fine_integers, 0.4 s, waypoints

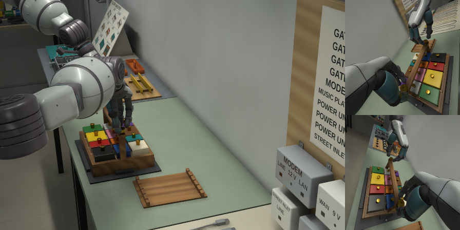R 674 -136 1028, 1 -1 -100, 57 82 0, 28, tips 21 34 153, 34 82 155, 9 82 154. L 674 127 1027, -1 0 -100, -76 65 0, 28, tips 21 -34 153, 33 -82 154, 9 -82 154. Base. Camera 364 -1605 1708, 29 87 -40, 95 -32 -2
67375,-13563,102773,9270,29885,-73,2793,2087,3396,15280,3402,8247,15464,916,8211,15409,67416,12654,102709,13193,-28426,-23,2807,2128,-3387,15294,3318,-8240,15435,899,-8227,15389,0,0,0

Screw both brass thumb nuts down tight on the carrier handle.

67462,-13558,102673,1082,31356,32,2768,2099,3381,15280,3402,8253,15462,915,8143,15403,67443,12543,102660,20207,-24005,2,2781,2109,-3371,15295,3317,-8246,15433,897,-8164,15383,9,-7,2
